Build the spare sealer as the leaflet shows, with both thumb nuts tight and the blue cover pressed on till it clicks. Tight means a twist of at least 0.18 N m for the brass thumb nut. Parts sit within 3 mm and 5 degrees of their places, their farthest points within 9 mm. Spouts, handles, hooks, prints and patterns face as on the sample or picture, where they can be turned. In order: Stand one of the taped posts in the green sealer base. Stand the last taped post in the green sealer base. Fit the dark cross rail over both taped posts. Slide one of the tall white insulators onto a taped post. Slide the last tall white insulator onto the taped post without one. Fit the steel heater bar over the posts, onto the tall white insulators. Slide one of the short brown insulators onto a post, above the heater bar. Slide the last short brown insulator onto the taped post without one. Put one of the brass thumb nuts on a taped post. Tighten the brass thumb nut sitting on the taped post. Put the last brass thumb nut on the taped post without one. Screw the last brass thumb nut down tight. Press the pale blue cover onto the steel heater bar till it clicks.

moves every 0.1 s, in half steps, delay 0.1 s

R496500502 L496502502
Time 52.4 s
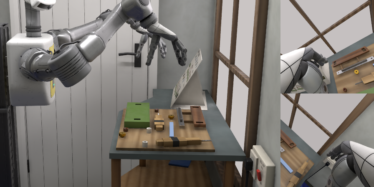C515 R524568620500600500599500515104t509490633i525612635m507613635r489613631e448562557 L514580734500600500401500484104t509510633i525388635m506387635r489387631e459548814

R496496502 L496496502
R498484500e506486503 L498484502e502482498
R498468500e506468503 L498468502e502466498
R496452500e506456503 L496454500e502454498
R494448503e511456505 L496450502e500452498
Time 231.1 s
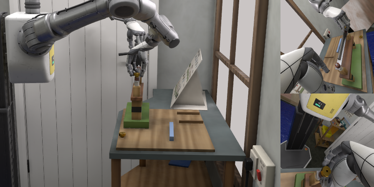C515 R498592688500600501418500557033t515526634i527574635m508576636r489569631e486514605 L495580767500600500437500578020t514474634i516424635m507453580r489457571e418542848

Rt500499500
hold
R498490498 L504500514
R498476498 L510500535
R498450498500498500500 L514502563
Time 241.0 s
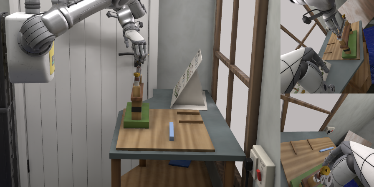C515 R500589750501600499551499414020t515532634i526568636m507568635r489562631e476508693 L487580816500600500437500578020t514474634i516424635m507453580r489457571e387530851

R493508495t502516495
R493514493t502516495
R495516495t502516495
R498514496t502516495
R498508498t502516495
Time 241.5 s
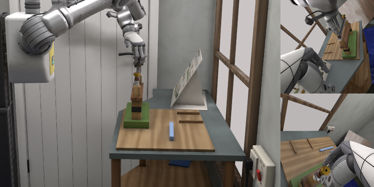C515 R499591749501600499551499414020t515532634i526568636m507568635r489562631e477509693 L487580816500600500437500578020t514474634i516424635m507453580r489457571e387530851

Rt502516495
Rt502516495
Rt502516496
R498504498500506500500t502516496
R498504498502520502500t502516496
R498504498502540502500t502516495
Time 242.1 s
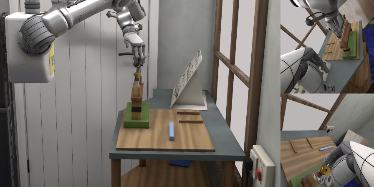C515 R499591749501600499548499412020t515532634i526568636m507568635r489562631e477510694 L487580816500600500437500578020t514474634i516424635m507453580r489457571e387531851

R498504498502560502500t502516495
R498504498500568500500t502516495
R498504498500558500500t502516495
R496504499500542500500t501510497i499493498m500498499
Rt500502500i500499500m500499500
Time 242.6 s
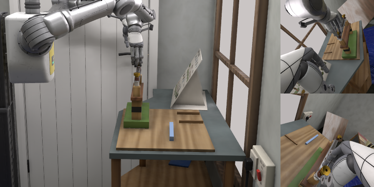C515 R499591749500600500505500400020t516532634i526568636m507568635r489562631e478518697 L487580816500600500437500578020t514474634i516424635m507453580r489457571e387531851

R498504496t500499500i500501500m500501500r500501500
hold
Rt500499500i500501500m500501500r500502500
Ri500501500m500502500r500502500
Rt499496500i500504500m500504500r500505500
Rt499496500i499507499m500505500r500508500
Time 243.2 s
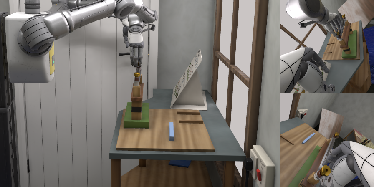C515 R499592749500600500496500400024t515529634i526570636m507570635r489564631e478520697 L487580816500600500437500578020t514474634i516424635m507453580r489457571e387530851

Ri499505499r500510500
Rt500499500i499502500r500508500
R498500496
hold
hold
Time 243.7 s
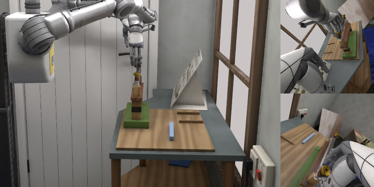C515 R499592749500600500496500400033t514526634i525576635m507575635r489575631e478520697 L487580816500600500437500578020t514474634i516424635m507453580r489457571e387530851

R498500496502480500500
R498500496502458502500
R497500494500432500500
R498500496500412500500e488444481
R498498496500402500500
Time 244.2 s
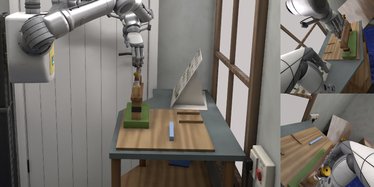C515 R499592749500600501516501401033t514526634i525575636m507575635r489576631e478515695 L487580816500600500437500578020t514474634i516424635m507453580r489457571e387530851

R498498496500402500500
R498498496500400500500
R500498498500400500500
R500498498502402500500
R498500496502402500500
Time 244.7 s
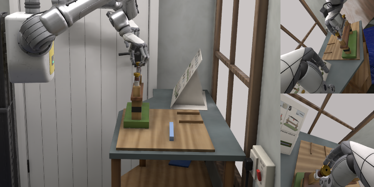C515 R499592749499600500587501450033t514526634i525575636m507575635r489576631e479502683 L487580816500600500437500578020t514474634i516424635m507453580r489457571e387530851

R498500496502402500500
R498500496502402500500e531502411
R500500496502402500500
R500500496502406500500t500502500i500498500m500499500r500498500
R500502496502422502500t501505500i500495500m500496500r500495500
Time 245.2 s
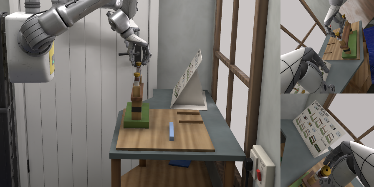C515 R499591749500600500589500545033t514526634i525575636m507575635r489576631e486500661 L487580816500600500437500578020t514474634i516424635m507453580r489457571e387530851

R501500496502444502500t501509500i500495500m500492500r500492500
R502500498502470502500t501504500i500494500m500496500r500495500
Rt501503500i500499500m500501500r500495500
R498502498t500503499i500497499m499500500r500496500
R498502498500500500500t501510497i499494498m499497499
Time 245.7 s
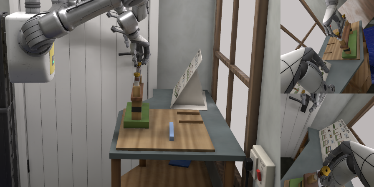C515 R499591749500600500562500579023t515531634i525571636m507570635r489569631e491507649 L487580816500600500437500578020t514474634i516424635m507453580r489457571e387530851

Rt501511497i499493498
Rt500509498
R498502496500504500500t500510497
R498502496500520500500t500510497
R498502498500542500500t500511497i499493498m500496499r500499500
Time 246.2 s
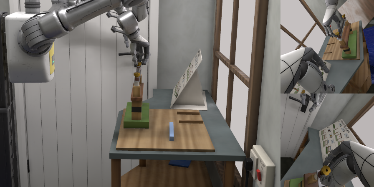C515 R499591749500600500562500578022t516532634i525570635m506570635r489565631e491507649 L487580816500600500437500578020t514474634i516424635m507453580r489457571e387530851

R498502498500568500500t500510497e472464566
R498502500498588500500t500511497i499492498
R498502500498600500500t500513497i499491498
R498502498498602500500t501515496m500496499e462486599
R500502496498600498500t501516495i499490497
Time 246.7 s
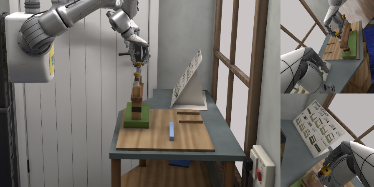C515 R499591749499600500596501527021t516532634i525570635m506570635r489564631e485500665 L487580816500600500437500578020t514474634i516424635m507453580r489457571e387530851

R498502498498600498500t501516495
R498502498498600498500t501516495m500495498
R498502498500602500500t500515495
R498502498500600500500t500515495
R498502498498600500500t500516495
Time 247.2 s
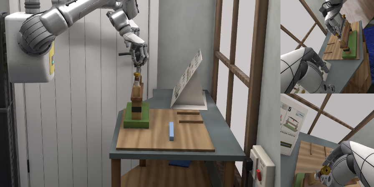C515 R499591749500600500586500450021t516533634i525569635m506570635r489564631e478504686 L487580816500600500437500578020t514474634i516424635m507453580r489457571e388530851

R498502498498600500500t500516495
R498502498500596500500t500516495
R498504496500580500500t500516495
R498502496500558500500t500512497i499493498m500497499
R496502497500530500500t500504499i500498499m500499499
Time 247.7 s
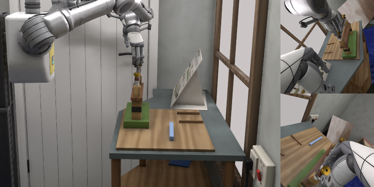C515 R500591750500600500516500401021t516532634i525569635m506570635r489564631e478517696 L487580816500600500437500578020t514474634i516424635m507453580r489457571e387530851

Rt500499500i500501500m500501500
Rr500501500
R498502498t500499500i500501500m500501500r500502500
Ri500501500m500501500
Rt500497500i500503500m500503500r500504500
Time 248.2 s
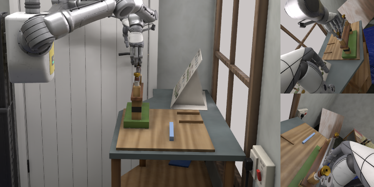C515 R499591750500600500496500400024t515530634i525571635m506571635r489566631e478520697 L487580816500600500437500578020t514474634i516424635m507453580r489457571e387530851

Rt499496500i500504500m500504500r500504500
Rt500497500i500503500m500503500r500503500
R498500496500492500500r500505500
R498500496500474500500t500499500r500507500
R498500496502450500500r500506500
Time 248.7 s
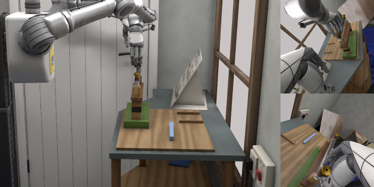C515 R499591750500600500501500400031t515527634i525575635m506575635r489571631e478520697 L487580816500600500437500578020t514474634i516424635m507453580r489457571e387530851

R498500496502426500500e488450485
R497500494500408500500
R497500494500400498500
R498498496500400500500
R500498496500400500500
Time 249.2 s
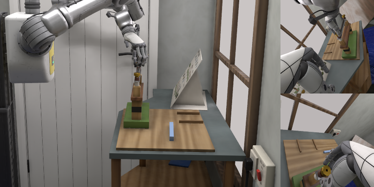C515 R499592749500600500568500427032t515526634i525575635m506575635r489576631e477508691 L487580816500600500437500578020t514474634i516424635m507453580r489457571e387530851

R498500496500400500500
R498500496502400500500
R498500496502400500500
R497500494502402500500e529494412
R498500496500402500500
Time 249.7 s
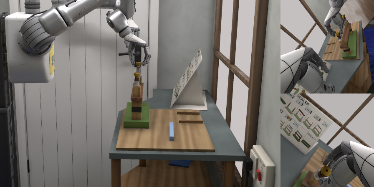C515 R499591749500600500600500509032t515526634i525575635m506575635r489576631e482499673 L487580816500600500437500578020t514474634i516424635m507453580r489457571e387530851

R498500496500400502500
R501502496502408502500t500502500i500497500m500498500r500497500
R501502496504426501500t501505500i500495500m500494500r500494500e531538428
R501502496502450502500t501508500i500495500m500491500r500494500
R500502498502476502500t500503500i500495500m500496500r500495500
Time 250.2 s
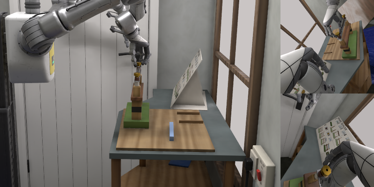C515 R499591749501600500564500577026t515529634i525572636m506572635r489572631e490505651 L487580816500600500437500578020t514474634i516424635m507453580r489457571e387530851

Rt500498500i500497500m500501500r500495500
R498502498t500504499i499497499m500499499r500495500
Rt501511497i499495498m500497499
R500502496500508500500t500507499i499496499m500498500
R498502496500528500500t500507499i500495499m500497500
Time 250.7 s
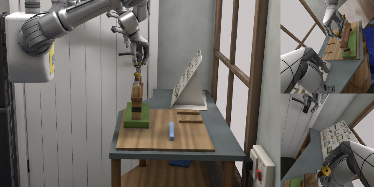C515 R499591749500600500560500580022t515531634i525570635m506570635r489565631e491507648 L487580816500600500437500578020t514474634i516424635m507453580r489457571e387530851

R496502499498552500500t500508498i499494498m500496499
R496502499498578500500t500510498i499493498
R498502500498596500500t500512497i499492498m500496498
R498502498500604498500t501513496m500496498e458476604
R498502498500606498500t501515495i499491497m500495498
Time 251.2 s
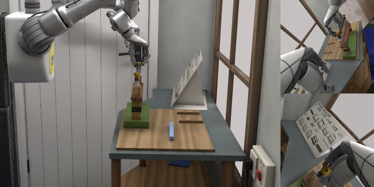C515 R499591749499600500595501532021t515532634i525569635m507569635r489565631e486500662 L487580816500600500437500578020t514474634i516424635m507453580r489457571e387530851

R498502498498606498500t501515495
R498502498498606498500t500514496
R498502496498606498500t500514496
R498502498498606500500t500514496
R498502498500604500500t500514496
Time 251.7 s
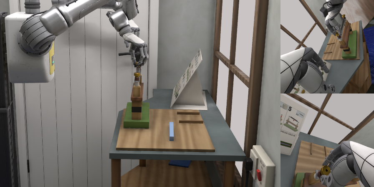C515 R499591749500600500582500442021t516532633i525569635m507569635r489565631e478503685 L487580816500600500437500578020t514474634i516424635m507453580r489457571e388530851

R498502498500604500500t500514496
R498502496500604500500t500514496e498558547
R498502496498596500500t500514496
R498502498498576500500t500514496
R498502498500552500500t500509498i499494499m500497499
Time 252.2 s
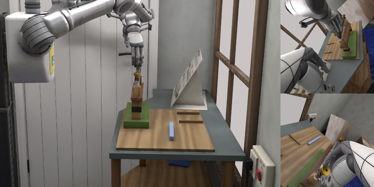C515 R499591749500600500505500400021t516532633i525569635m507569635r489565631e478516696 L487580816500600500437500578020t514474634i516424635m507453580r489457571e387530851

Rt500501500i500499500m500499500
R496502497500506500500t500499500i500501500m500501500r500501500
R496502497500500500500
Rt500500499i500501500m500501500r500502500
Rt500499500i500501500m500502500r500502500
Rt499497500i500504500m500504500r500504500
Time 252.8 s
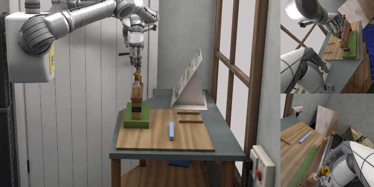C515 R499592749500600500489500401024t515530634i525571635m507570635r489566631e478521698 L487580816500600500437500578020t514474634i516424635m507453580r489457571e387530851

hold
Rm500503500r500504500
R498500496500488500500r500506500
R498500496502468500500t500499500r500506500
R498500496502442500500
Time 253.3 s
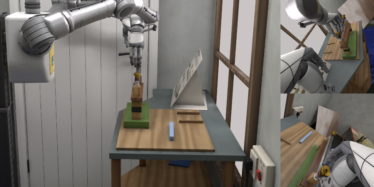C515 R499592749499600500492500400031t515527634i525575635m507575635r489572631e478520697 L487580816500600500437500578020t514474634i516424635m507453580r489457571e387530851

R498500496500418498500
R498500496500404498500
R498498496500402500500i500501500
R498498496500402500500e499446458
R500500496500402500500
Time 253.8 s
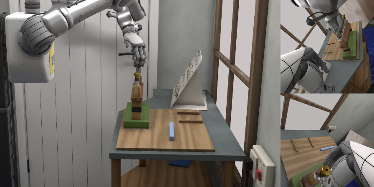C515 R499592749500600500559500419032t515527634i525575635m507575635r489576631e477508691 L487580816500600500437500578020t514474634i516424635m507453580r489457571e387530851

R498500496500402500500
R498500496502402500500
R498500496502402500500
R498500496500400500500
R500500496500402500500e533504407
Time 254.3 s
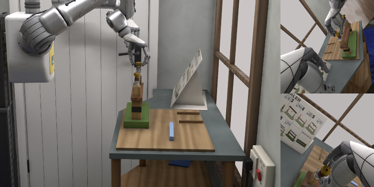C515 R499592749500600500600500496032t515527634i525576635m507575635r489576631e481499675 L487580816500600500437500578020t514474634i516424635m507453580r489457571e387530851

R500500496502402502500t500499500
R500500496502414502500t500502501i500496500m500496500r500496500
R501502496502434502500t501506501i500493500m500495500r500492500
R502502498502460502500t501509500i500490500m500495500r500495500
R500502498t501505500i500495500m499500500r500495500
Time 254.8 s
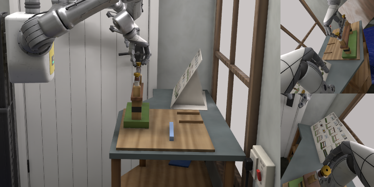C515 R499591749501600500573500569028t515528634i525572635m507572635r489573631e489504653 L487580816500600500437500578020t514474634i516424635m507453580r489457571e387530851

Rt500501500i499499500m500499500r500495500
R498502498500500500500t501508498i499496498m500498499
R498502496t501514495i499492497m500495498
Rt502518494i499490497m500495498
R500500496500514500500t501516495
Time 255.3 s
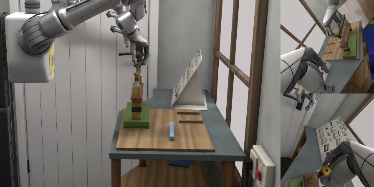C515 R499591749500600500567500574022t515532634i525570636m507570635r489565631e490505651 L487580816500600500437500578020t514474634i516424635m507453580r489457571e387530851

R498500498500532500500t501516496i498489497m500495499r500499500e486480530
R496500499500556500500t501515496
R496500499500580500500t501516496
R498502500500594500500t501516495e465476593
R500502500500598500500t501516495
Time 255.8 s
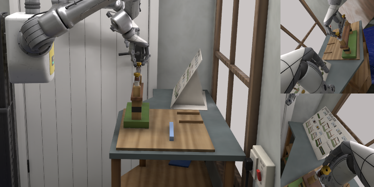C515 R499591749500600500585500552021t516533634i525570635m507570635r489564631e486501660 L487580816500600500437500578020t514474634i516424635m507453580r489457571e387530851

R500502498498598500500t501516495
R498502498498600500500t501516495
R498502498498600498500t501516495
R498502498498598498500t501516495
R498502498498598500500t501516495
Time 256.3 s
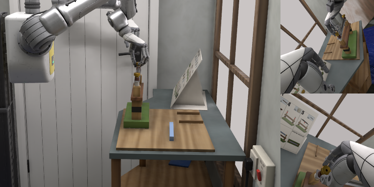C515 R499591749499600501595501467021t516533634i525570635m507570635r489564631e479502683 L487580816500600500437500578020t514474634i516424635m507453580r489457571e388530851

R498502496500598500500t501516495
R498502496500598500500t500516495e494550549
R498502498500596500500t500516495
R498502498500584500500t500516495
R498502496500564500500t500515495i499490497
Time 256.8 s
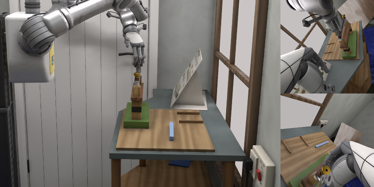C515 R499591749500600500526500404021t516533634i525570635m507570635r489564631e477513696 L487580816500600500437500578020t514474634i516424635m507453580r489457571e387530851

R498502496500540500500t500507498i500495499m500498499
Rt500499500i499500500m500501500
Ri500501500r500501500
Rm500501500
Rt500500499i500501500m500501500r500502500
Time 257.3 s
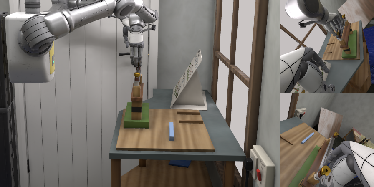C515 R499591749500600500494500400023t515531634i525570636m507571635r489564631e478519697 L487580816500600500437500578020t514474634i516424635m507453580r489457571e387530851

Rt500499500i500502500m500502500r500503500
Rt499495500i500505500m500505500r500506500
Rm500504500r500508500
Ri500502500r500508500
R498502496500498500500
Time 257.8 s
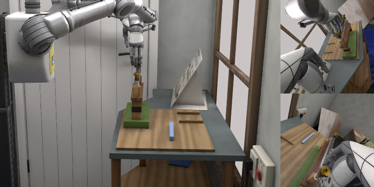C515 R499592749500600500495500400033t515527634i525576636m507576635r489572631e478519697 L487580816500600500437500578020t514474634i516424635m507453580r489457571e387530851

R498502496500480500500
R498502496502458500500
R498500496502432500500
R500498496500412500500
R498498496500402500500
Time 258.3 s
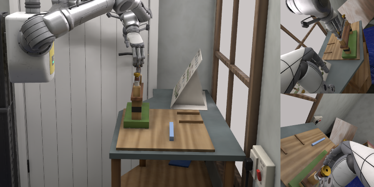C515 R499592749500600501531501405033t515526634i525575636m507576635r489576631e478514695 L487580816500600500437500578020t514474634i516424635m507453580r489457571e387530851

R498498496500400500500e497446460
R498500496500400500500
R498500496500400500500
R498500496502402500500
R500500496502402500500
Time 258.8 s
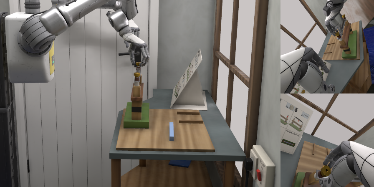C515 R499592749499600500594500466033t515526634i525575636m507576635r489576631e478502683 L487580816500600500437500578020t514474634i516424635m507453580r489457571e387530851

R500500496502402500500e528488416
R500500496502400500500
R497502494502400500500
R497502494502404502500t500502500i500497500m500498500r500498500
R500502496502422502500t501505500i500494500m500494500r500495500
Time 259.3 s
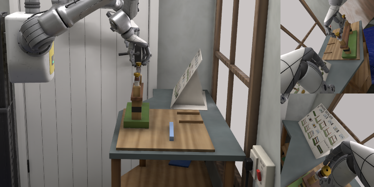C515 R499592749500600500589500545033t515526634i525575636m507576635r489576631e486500661 L487580816500600500437500578020t514474634i516424635m507453580r489457571e387530851

R502502498502444500500t501509500m500491500
R502502498502470500500t501504500i500494500m500495500r500495500
Rt500501500i500499500r500495500
Rt500505499i499495499m500499499r500493500
Rt501512496i499493497m500497498
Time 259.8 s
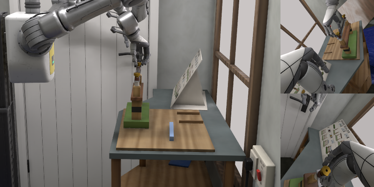C515 R499592749501600500561499579023t515530634i525570636m507570636r489569631e491507649 L487580816500600500437500578020t514474634i516424635m507453580r489457571e387530851

Rt501517495i499490497m500495498
Rt501516495
R498500498500510502500t501516495i498489497m500494498
R498500498498530502500t501515496i498489497e486478530
R496502499498556500500t501515496
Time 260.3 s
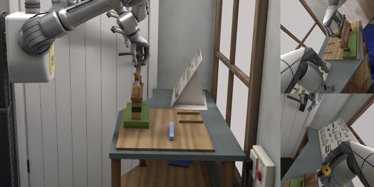C515 R499592749500600501564500577021t516532634i525569636m507569635r489564631e491507649 L487580816500600500437500578020t514474634i516424635m507453580r489457571e387530851

R496502499498582498500t501515496
R496500499498596498500t501516495
R498502498498602498500t501516495
R498502498500602498500t501516495e464496599
R498502498500604498500t501516495
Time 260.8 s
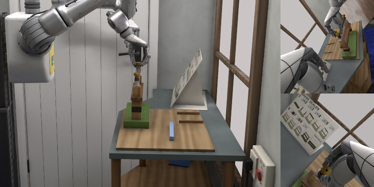C515 R499592749499600500600501508021t516532634i525569636m507569635r489564631e483499668 L487580816500600500437500578020t514474634i516424635m507453580r489457571e387530851

R498502498498604500500t501516495
R498502498498602500500t501516495
R498502498498602500500t501516496
R498502498498602500500t501516495i499490497
R498502498498602500500t501516495
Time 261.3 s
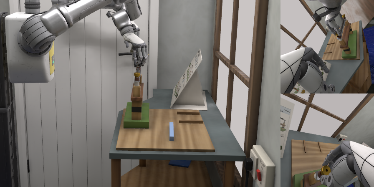C515 R499592749499600500567500426021t516532634i525569636m507569635r489564631e477505688 L487580816500600500437500578020t514474634i516424635m507453580r489457571e388530851

R498502498500602500500t501516495e497558545
R498502496500590500500t501516495
R498502496500570500500t501516495
R498502496500544500500t500508498i499495499m500497499
R498502496500520500500t500499500i500499500m500499500
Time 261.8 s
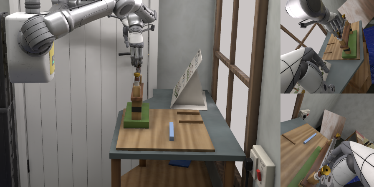C515 R499592749499600500496500400021t516532634i525569636m507569635r489564631e478518697 L487580816500600500437500578020t514474634i516424635m507453580r489457571e387530851

Ri500501500m500501500r500501500
hold
Rt500500499i500502500m500502500r500502500
Rr500502500
Rt499496500i500505500m500505500r500505500
Rt499495501r500508500
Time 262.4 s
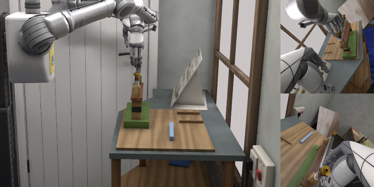C515 R499592749499600500491500400025t515529633i526571636m507571635r489566631e478520698 L487580816500600500437500578020t514474634i516424635m507453580r489457571e387530851

Rr500509500
R498500498500484500500t500499501i499501500
R498500498502462498500
R498500496502436498500t500501500
R497498494500414500500
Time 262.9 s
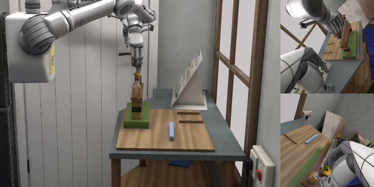C515 R499592750500600500504500400033t514525635i525575636m507575635r489575631e478518697 L487580816500600500437500578020t514474634i516424635m507453580r489457571e387530851

R498498496500402500500
R498498496500400500500
R498500496500400500500e500448454
R498500496500398500500
R498500496502398500500
